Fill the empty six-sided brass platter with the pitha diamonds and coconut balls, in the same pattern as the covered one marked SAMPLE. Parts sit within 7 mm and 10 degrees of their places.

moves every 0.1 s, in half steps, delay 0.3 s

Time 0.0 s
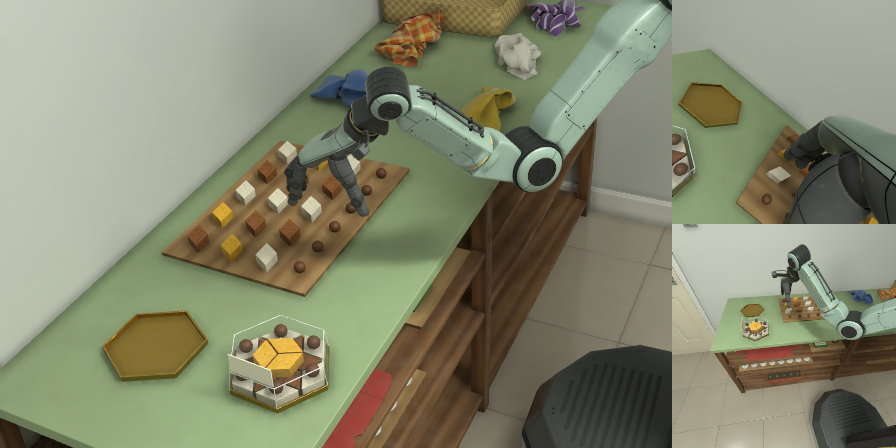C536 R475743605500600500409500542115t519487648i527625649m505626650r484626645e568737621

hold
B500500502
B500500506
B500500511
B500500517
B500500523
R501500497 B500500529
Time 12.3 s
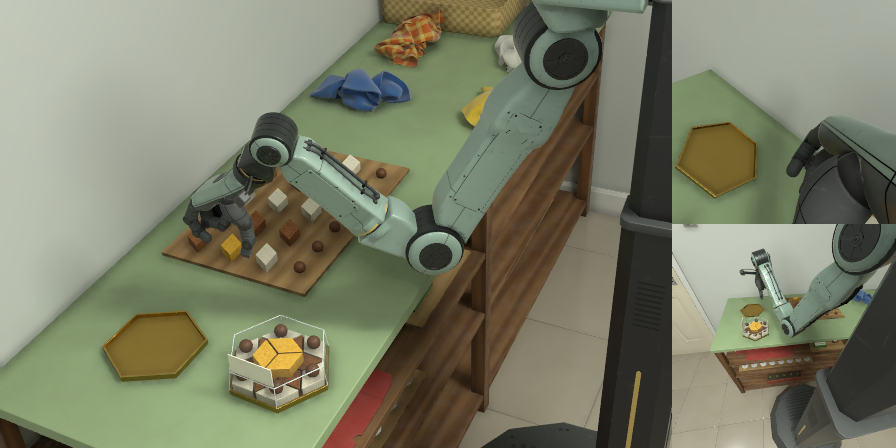C536 R427751589500600500411500545041t520512647i521592636m508552589r487548580e520751582

R532532589t500499498
R532532589501502502500t501500494i500501500
R533534591
R533532591502502499500t500501497
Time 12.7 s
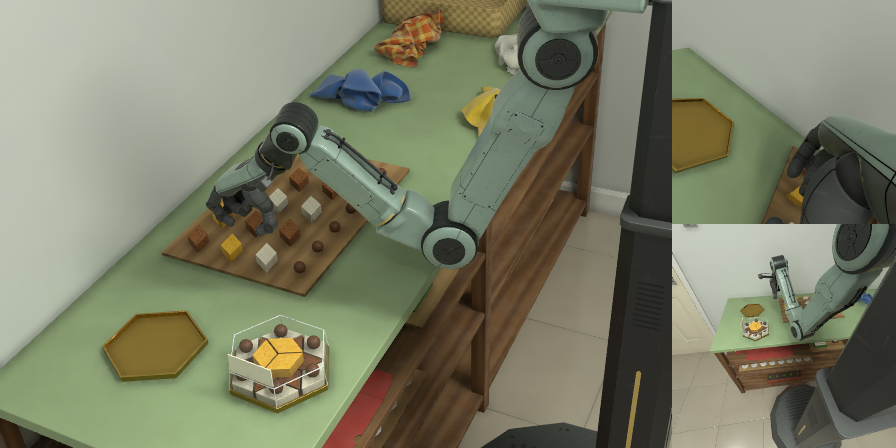C536 R435758610500600499411501546029t521522636i522588631m508552589r487548580e529755590

R533532591502504499500t500500498
R532530589
R535528590
R533526591500502500500
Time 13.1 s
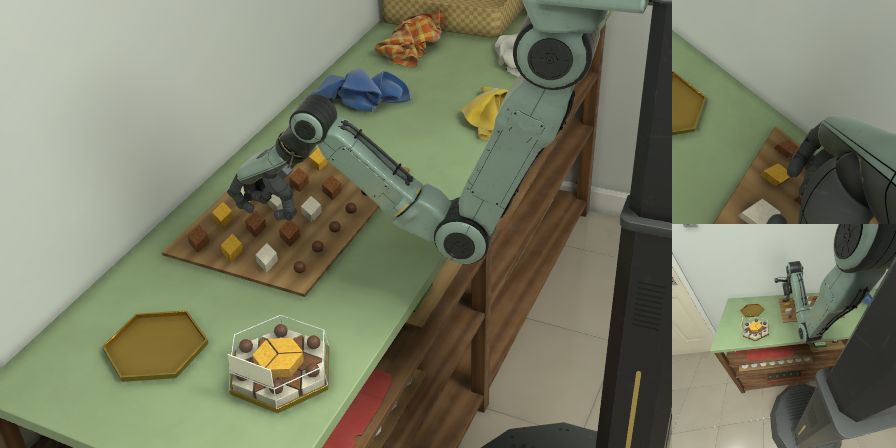C536 R442765630500600500412500547029t522523630i522590631m508552589r487548580e536757596

R533524591
R534522593
R534518593503502501500
R532514589
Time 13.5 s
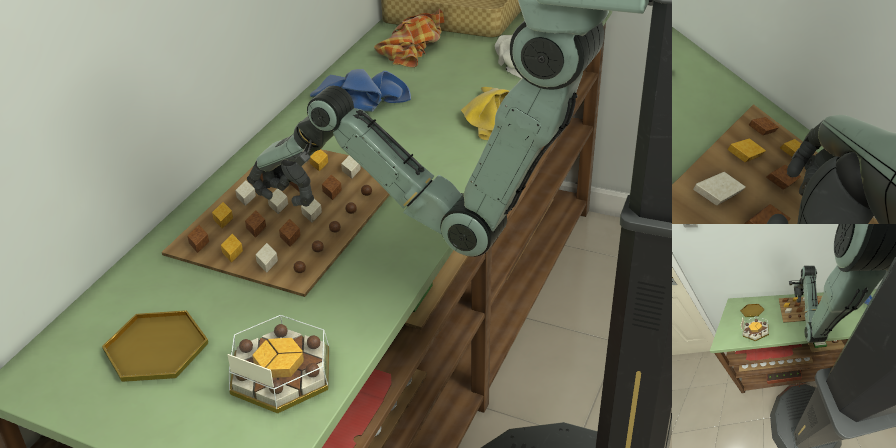C536 R450772653500600499412501548029t522523629i522590631m508552589r487548580e541758602

R530510581502502499500
R525508568
R519504551500502500500
R511502533
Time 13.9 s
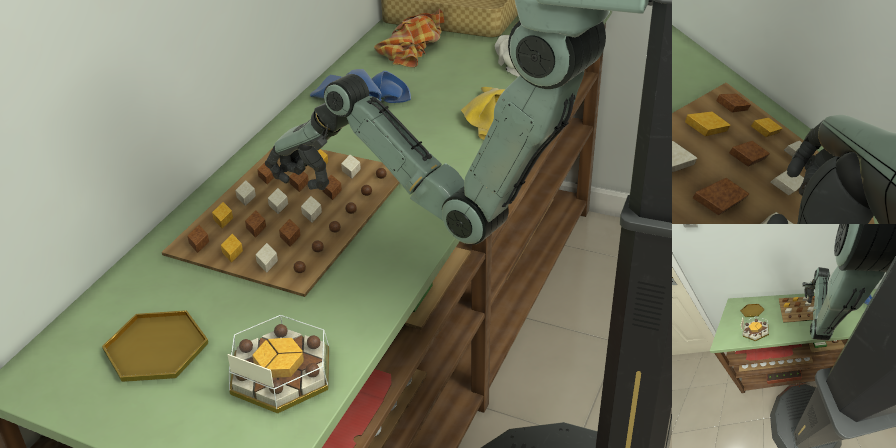C536 R458776674500600500413500549029t522523629i522590631m508552589r487548580e542757609

R505500513
hold
hold
hold
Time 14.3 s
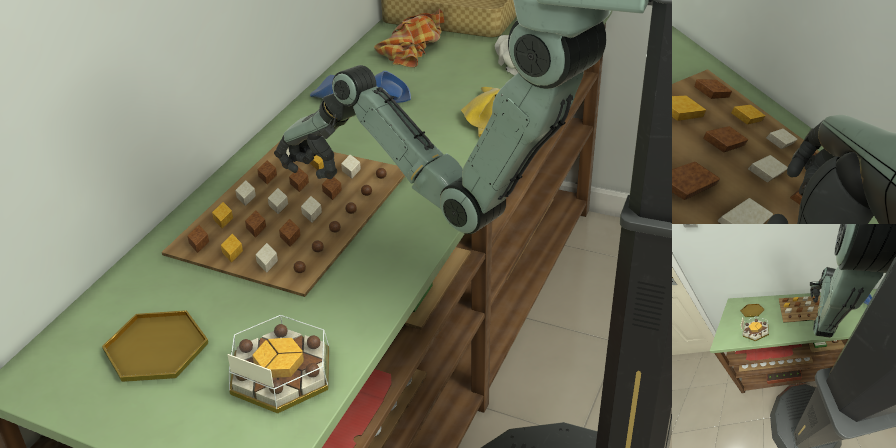C536 R461777683500600499413501550029t522523629i522590631m508552589r487548580e542755615

R500502500
R500514500e501514497
R500530500e499532498
R499542498e501542497
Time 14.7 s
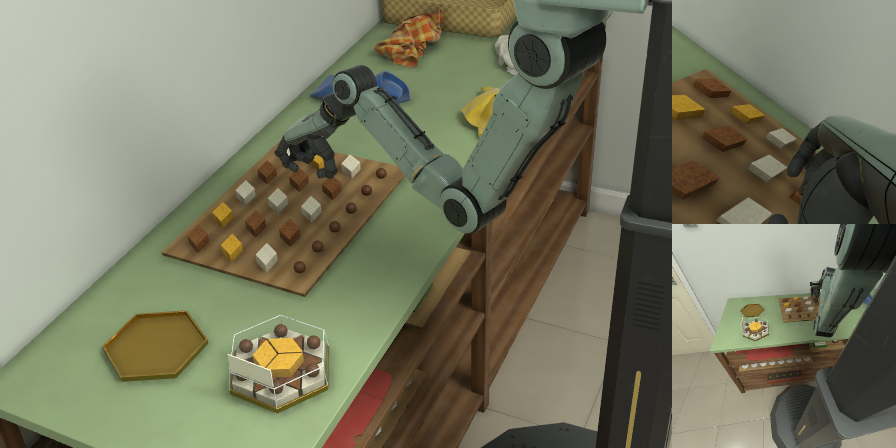C536 R461777684500600499413500550029t522523629i522590631m508552589r487548580e542755615

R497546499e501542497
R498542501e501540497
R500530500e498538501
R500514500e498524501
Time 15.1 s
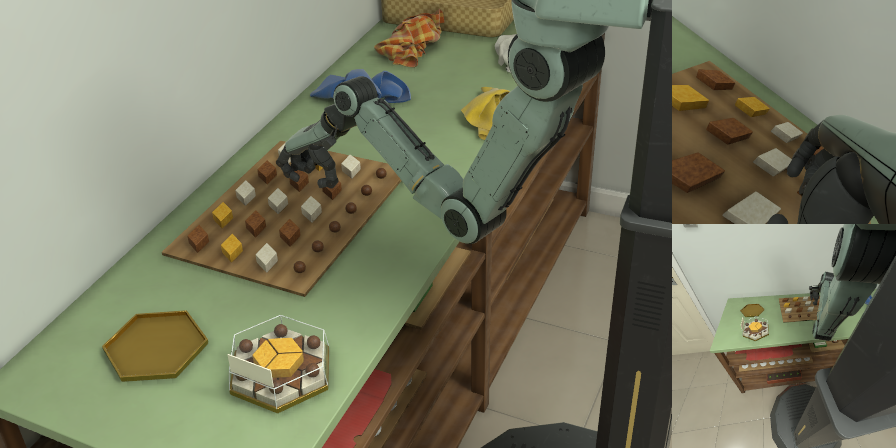C536 R461785684500600499413500550029t522523629i522590631m508552589r487548580e542761614

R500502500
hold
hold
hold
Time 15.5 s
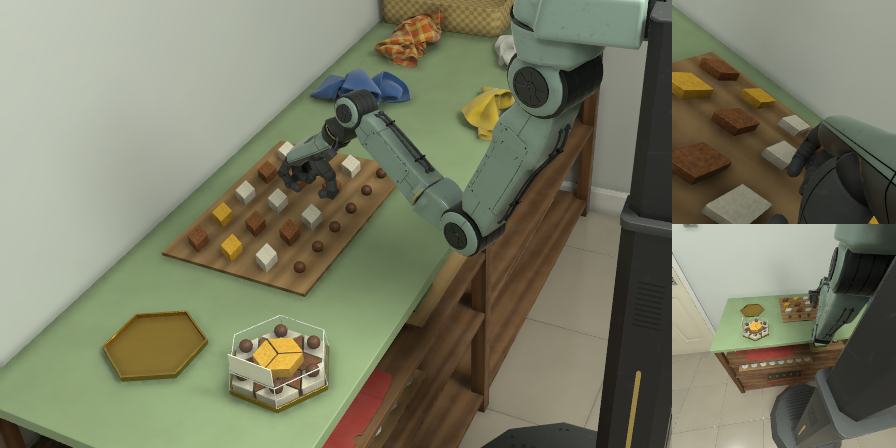C536 R461790684500600500413500550029t522523629i522590631m508552589r487548580e542768615

R501502468500508500500t500501500i500499500
R503500437502514499500t500502500i500498499
R504500427502514499500t500501500i500499500
R503500439500514500500
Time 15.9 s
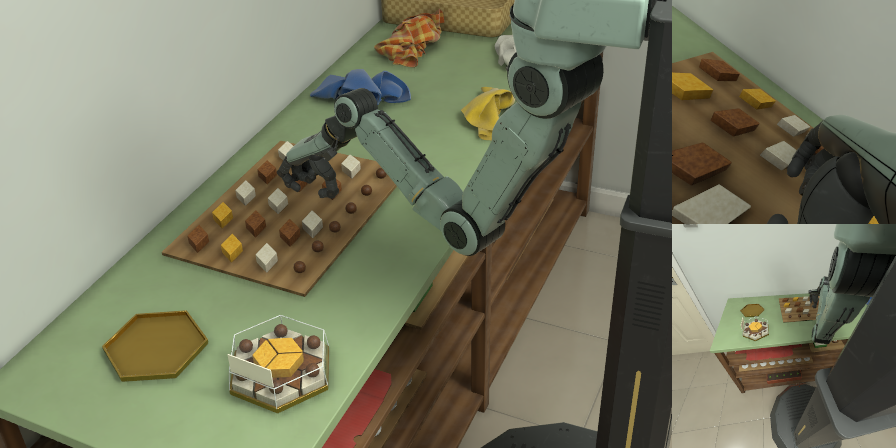C536 R461790683500600500414500551029t522523629i522589631m508552589r487548580e542768615

R503500467
R500500491500502500500
hold
hold
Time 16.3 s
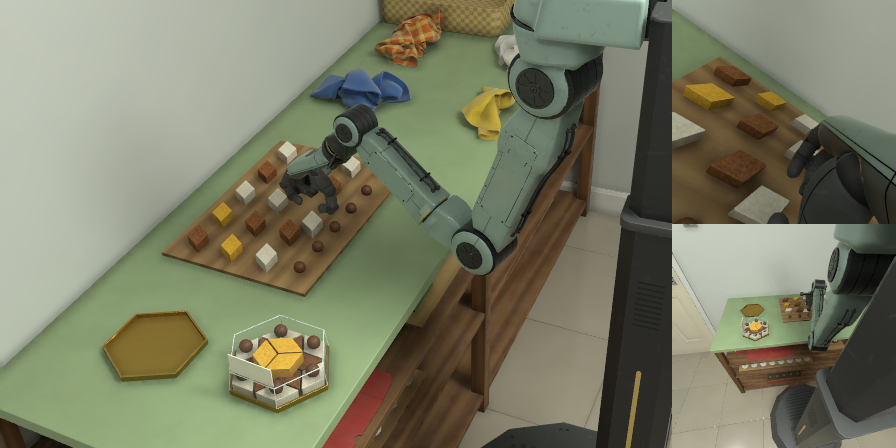C536 R462790669500600500420500560027t522524629i522588631m508552589r487548580e546772605

R498514496500498500500
R496528497
R499538498500498500500
R500540500
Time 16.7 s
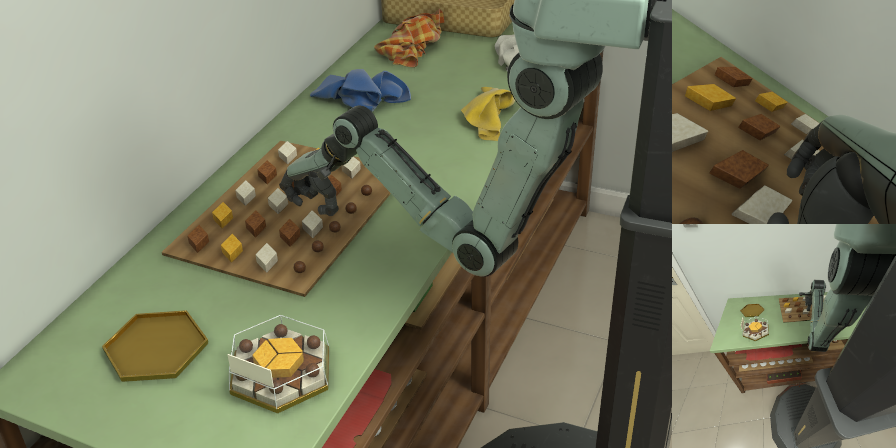C536 R462790669500600501420500560027t522524629i522588631m508552589r487548580e546772604

R500532500
R500518500
R500508500
hold
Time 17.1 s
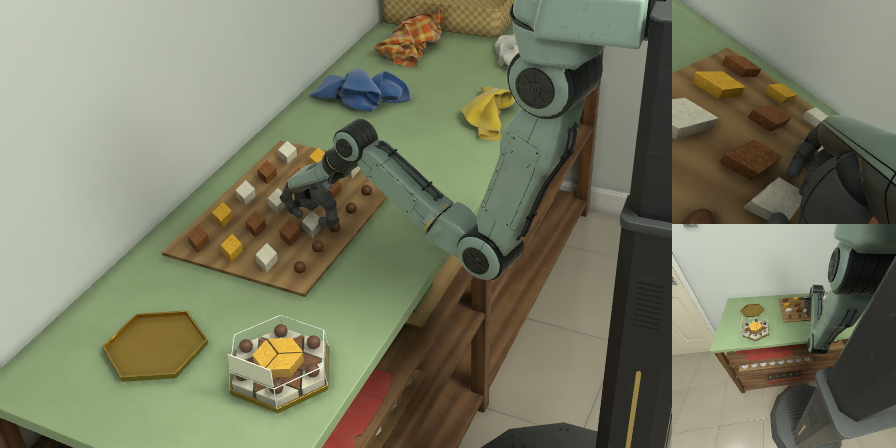C536 R461799668500600500419500559027t522524629i522588631m508552589r487548580e549773602

hold
R501500502
hold
hold
Rt500502500i500498500
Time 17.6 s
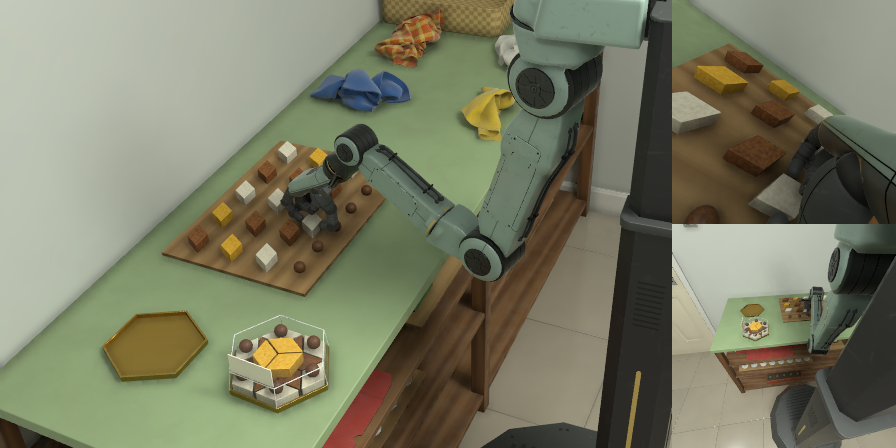C536 R461800668500600501419500559027t522524629i522588631m508552589r487548580e549773601

Rt501505500i501495500
Ri501495500
R503500501t500504500i500495500
R503500501498500501500t500498500i500499500
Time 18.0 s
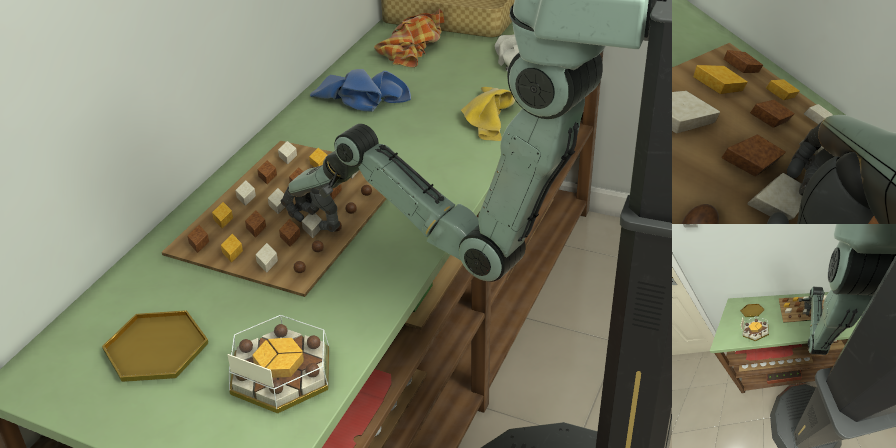C536 R461800668500600501419500559026t522524629i522588631m508552589r487548580e549773601

R500500500t500500499i501498499m500500499r500500499
R500498500t500503499i501496498m500500496r500500496
R499492498
R500484500t500505499i500496499m500500496r500500496
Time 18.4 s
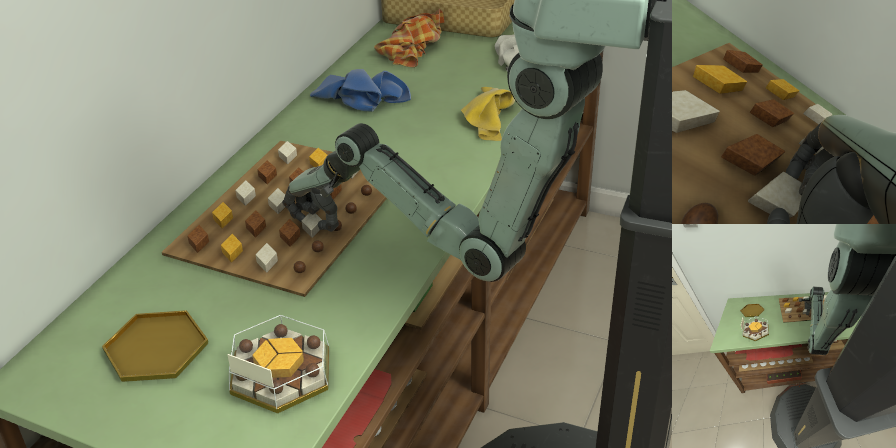C536 R462800668500600500419500559021t522528629i523583631m508552589r487548580e550773601

R500472500i500496499m500500496r500500497
R496462497m500500496r500500497
R486462478i500495499m500500496r500501497
R472466456t500504499i501495499m500500496r500501497
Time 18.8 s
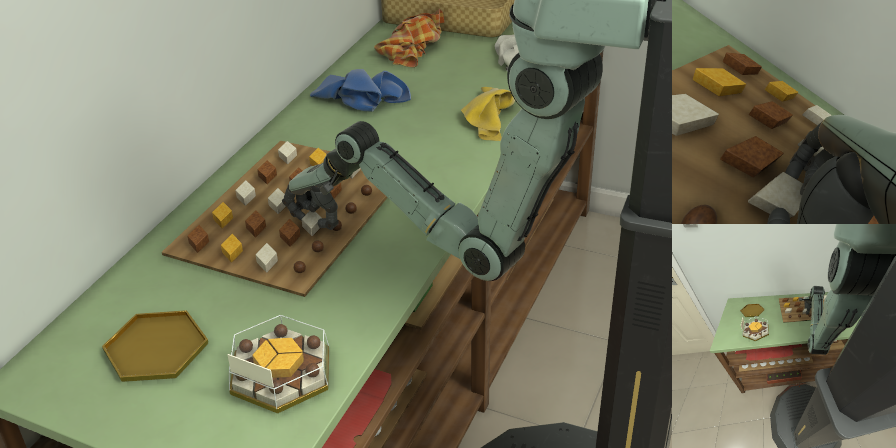C536 R462799668500600500419500559020t522529628i523582630m508552585r487548575e549773602

R455474433
R445482419m500501497r500501497
R439492412
R439498412
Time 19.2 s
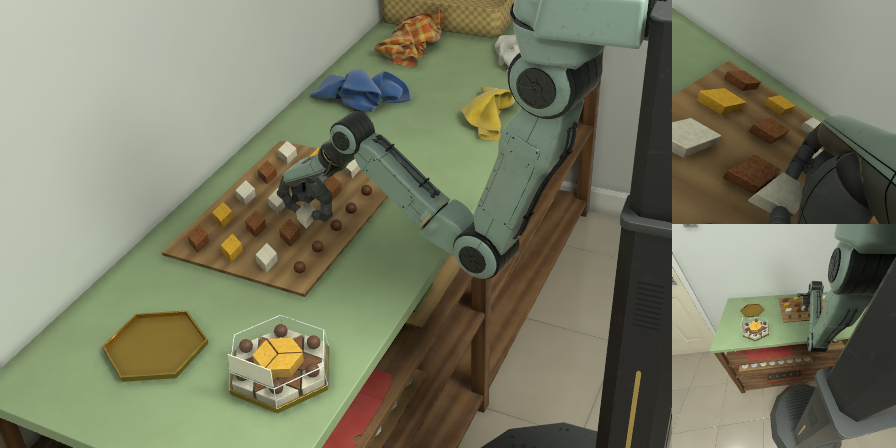C536 R460791665499600500419500559018t522530628i523582630m508552580r487549572e546772602

R440500410m500501499r500502499
R440498410
R441498411500502500500
R440500410
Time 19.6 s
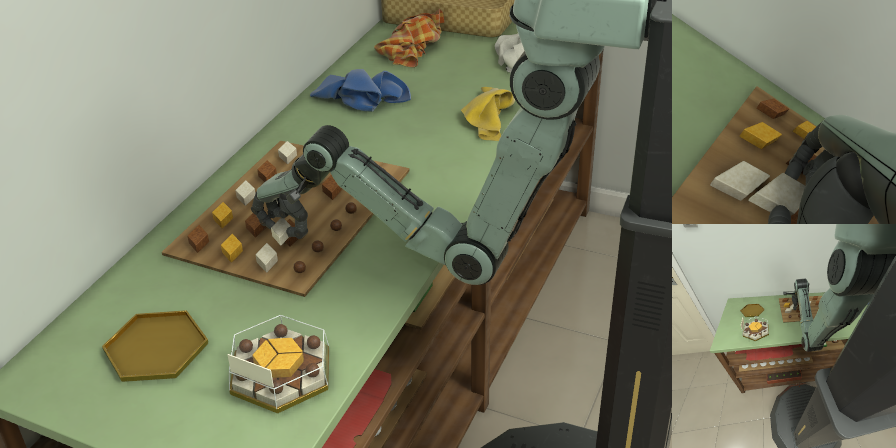C536 R445788645500600500419500559018t522531628i523581630m508553577r487550568e541772597

R440500410t500503499i500495498
R441498411
R441500411
R441502411
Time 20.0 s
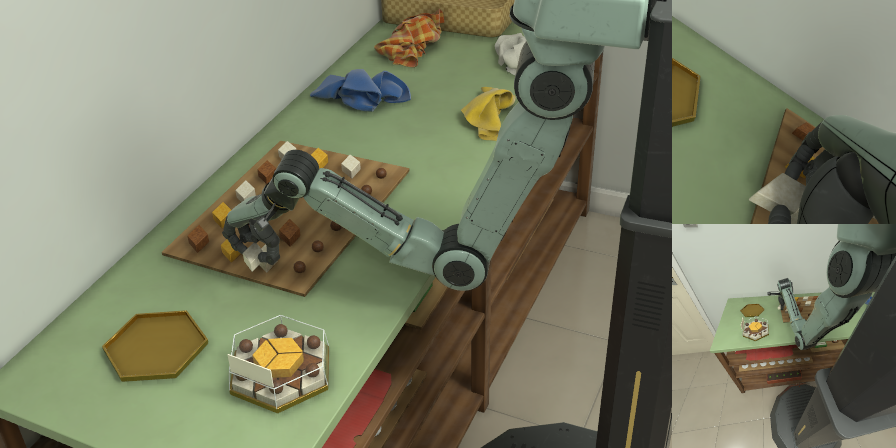C536 R432788624500600501420500560017t523531628i523581630m508554576r487552568e533770592

R441502411
R442504413
R447510422
R456514435
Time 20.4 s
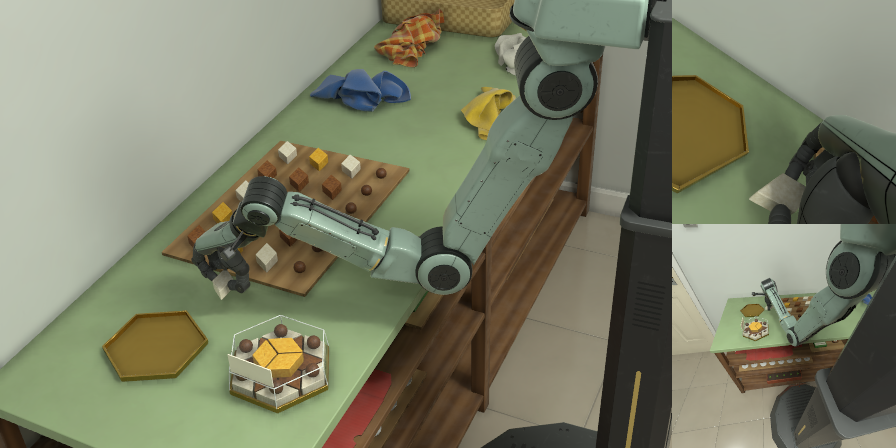C536 R419788604500600501420500560017t523531628i523580630m508554576r487552568e524766586

R470514453
R479514470
R491508487
hold
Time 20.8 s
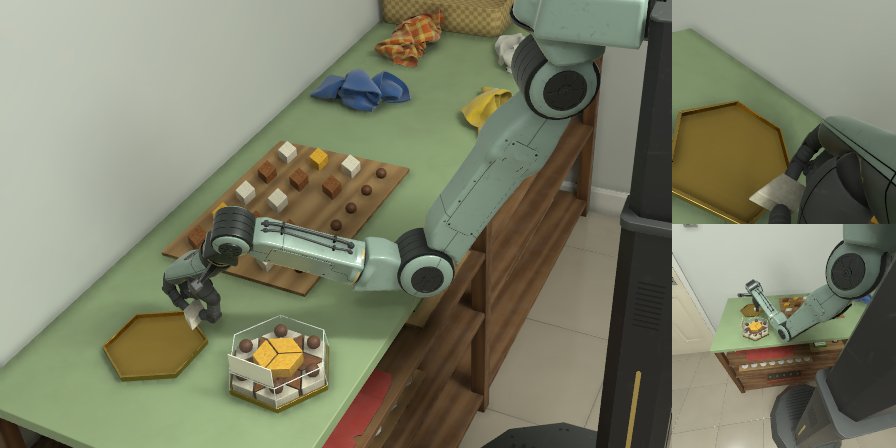C536 R407791587501600501420500560016t523532628i523580630m508554576r487552568e515761579

hold
hold
hold
hold
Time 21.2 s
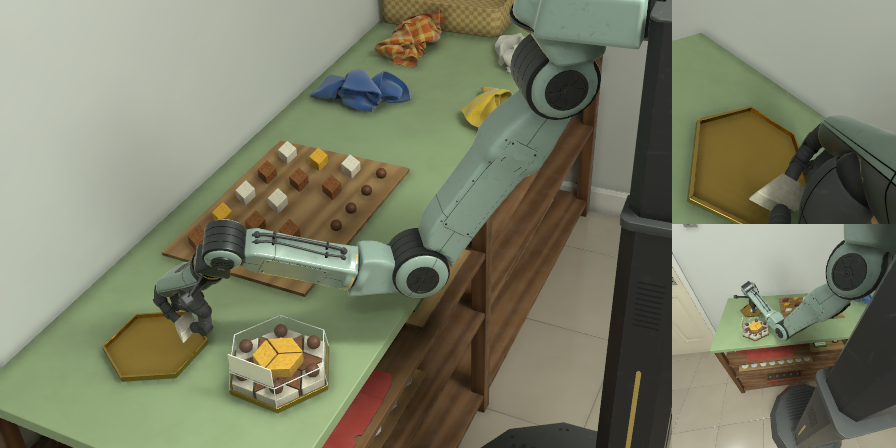C536 R404793583500600500420500560016t523532628i523580630m508554576r487552568e513759577

R499498503
hold
hold
hold
R503516501
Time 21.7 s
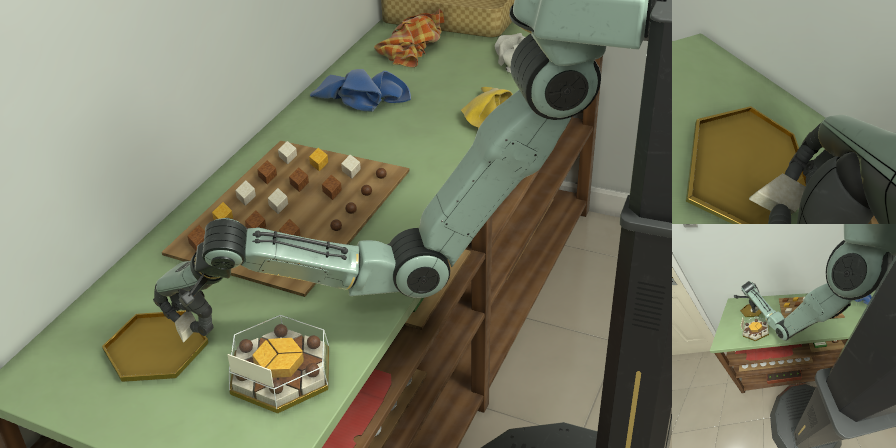C536 R404792583500600500420500560016t523532628i523580630m508554576r487552568e513760577

R504530500
R504532500
R500526500
R500518500
R503512501
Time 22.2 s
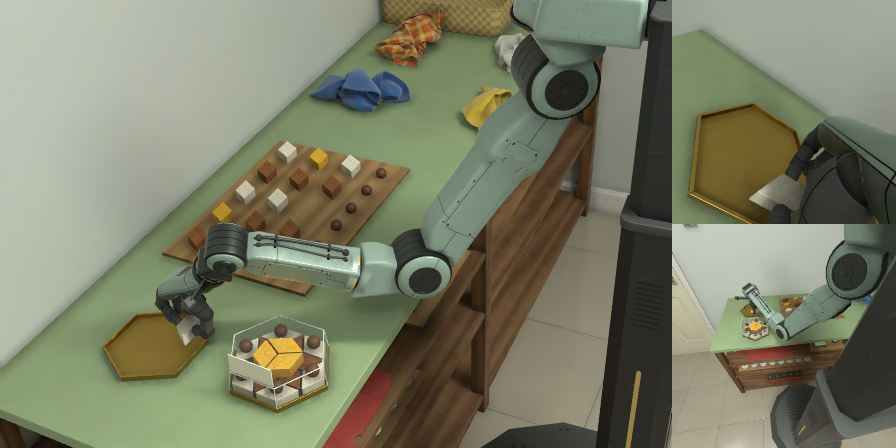C536 R405796583500600500420500560016t523532628i523580630m508554576r487552568e514760577

R504508500
R504506500
R504502500
hold
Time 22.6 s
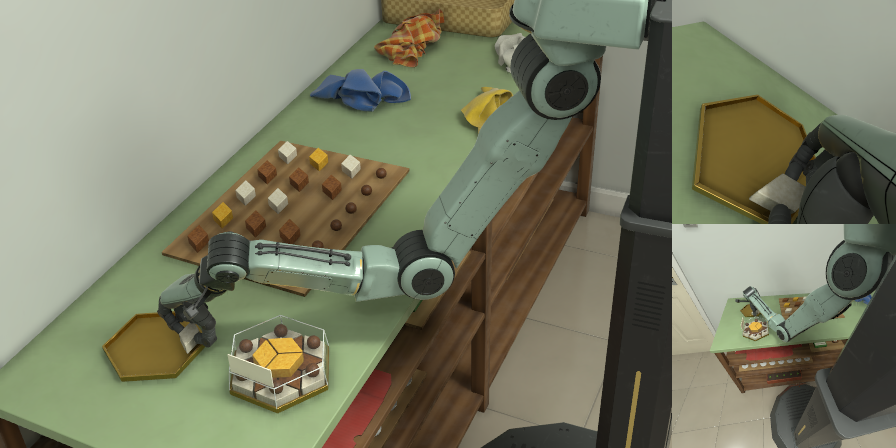C536 R405800583500600500420500560016t523532628i523580630m508554576r487552568e515761578

R499500498
hold
Ri500496499
R501500502t500501500i500499500
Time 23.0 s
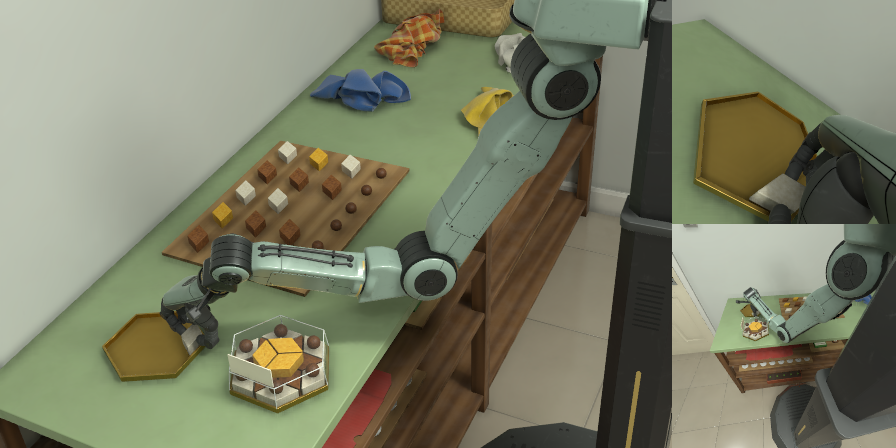C536 R406801583500600500420500560016t523532628i523580630m508554576r487552568e516762578

Rt500499500i500501500
hold
R500498500t500498500
Ri500501500
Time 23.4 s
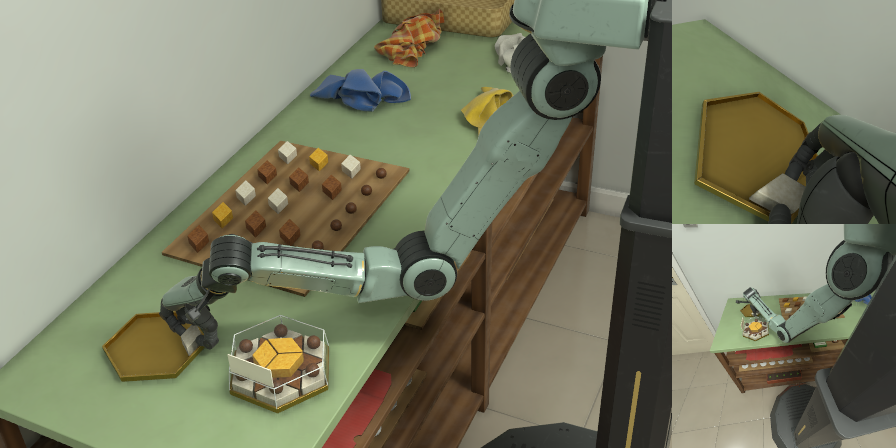C536 R405801583500600500420500560016t523532628i523580630m508554576r487552568e516762578

Rt500496500i500503499
Rt500493502i499507500m500499504r500498503
Rt499495500m500500507r500497507
Ri499503500m500500507r500497508
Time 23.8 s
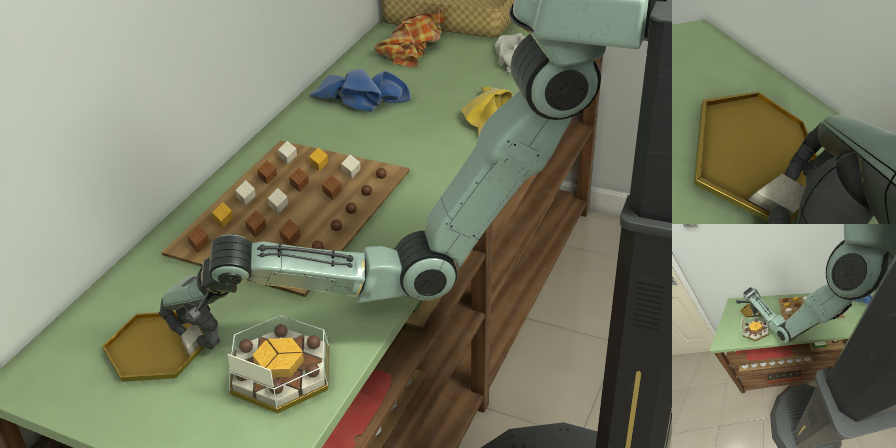C536 R405801583500600500420500560019t523530628i523582630m508554576r487552568e516762578

Rt500500499m500500507r500499507
R500494500m500499506r500500505
R500488500r500500503
R500480500m500499502
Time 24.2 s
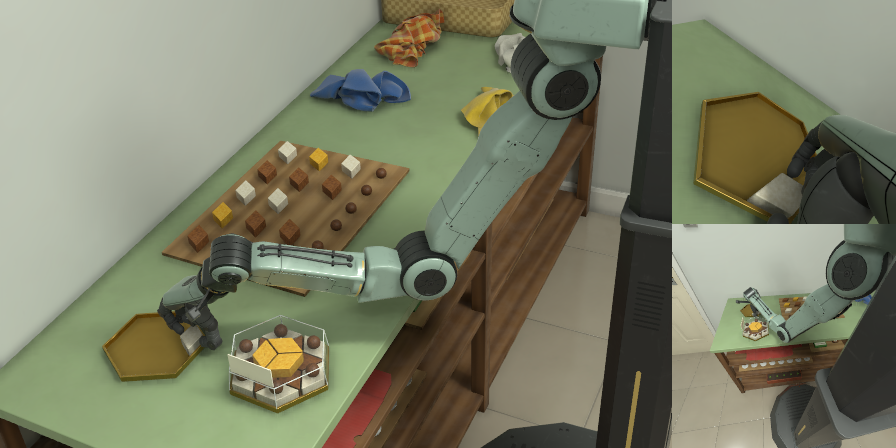C536 R405801583500600500420500560028t522524629i522588630m508554584r487549576e516762578

R500474504
R503466523498500501500m500500501
R508466548
R511472576496498502500
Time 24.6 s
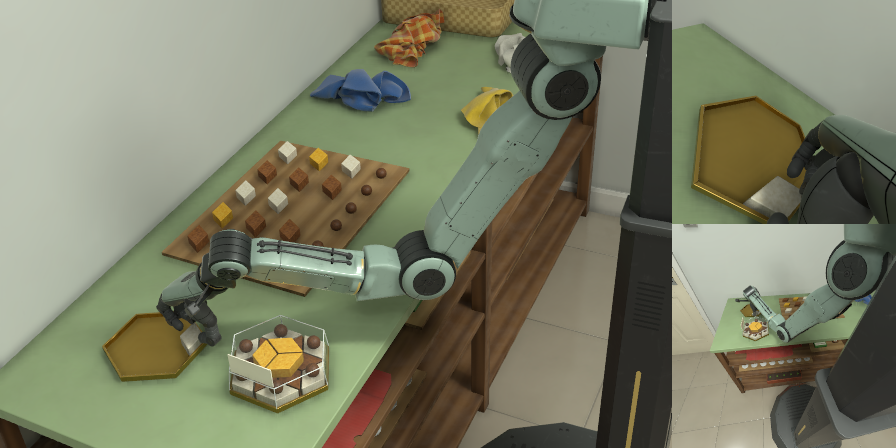C536 R405798583500600500420500560027t522524628i522588630m508552589r487549579e516761578

R514480593496496502500
R515490599496496502500
R513496600
R514498602498498501500
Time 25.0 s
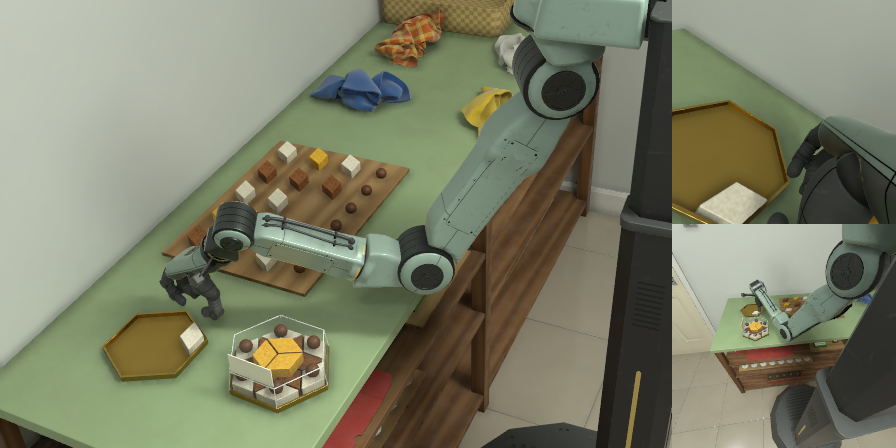C536 R407791596499600498419500559027t522524628i522588630m508553589r487549579e516762582

R515500603496496502500
R517500602497496504500
R515500603499498503500
R515500603498498501500
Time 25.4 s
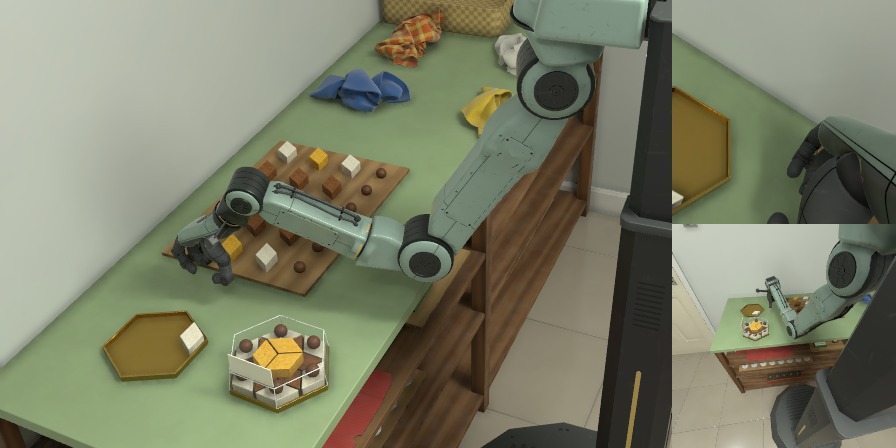C536 R410790618498600496418500557027t522524628i522588630m508553590r487549579e518763592

R514498602496498502500
R514498602497496504500
R516500601497496504500
R516500601
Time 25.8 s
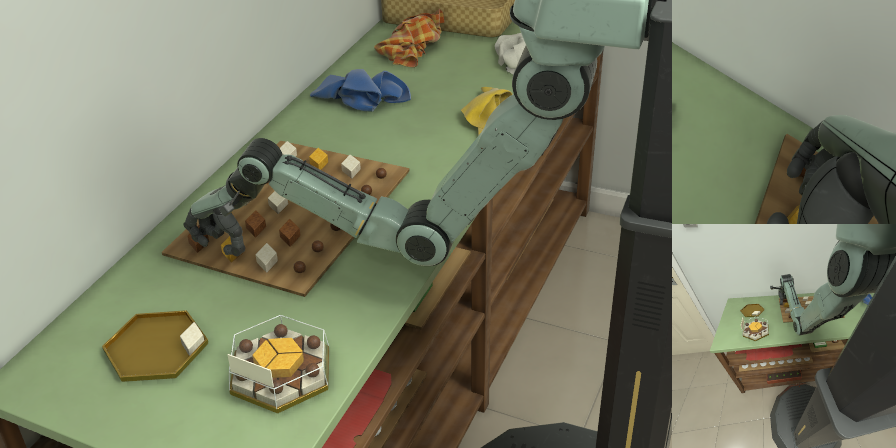C536 R414790641496600493416501555027t522524628i522588630m508553590r487549579e519762602

R514498602498498501500
R514498602496498502500
R515498603497498504500
R516500601497496504500
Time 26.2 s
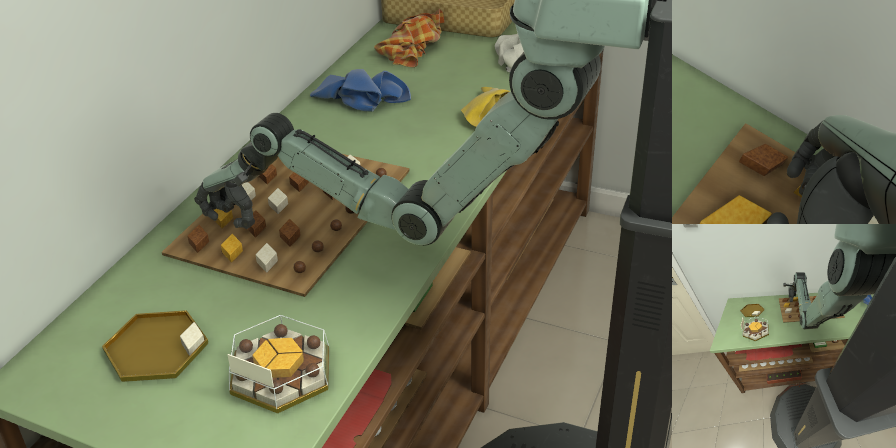C536 R416790661495599491415500553027t522524628i522588630m508553590r487549579e519758613

R515500599
R513500591499498503500
R512498577499498503500
R508498557499498503500
